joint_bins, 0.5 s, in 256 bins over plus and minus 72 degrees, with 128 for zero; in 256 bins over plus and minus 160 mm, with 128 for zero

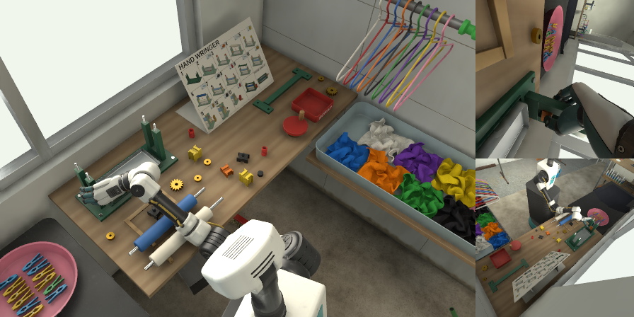R joints 54 5 83 38 -65 -100, 771 -197 80, 88 -14 -46, 16 99 0, 28, tips 22 31 124, 23 72 128, 4 77 126, -12 77 121, -27 78 109. Torso joints 194. Base. Camera -17 301 1255, 28 -56 -78, -89 -45 0

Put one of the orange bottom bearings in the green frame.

127 128 127 130 129 125 35 128 128 128 128 128 128 128 128 128 128 128 128 128 128 128 128 128 128 128
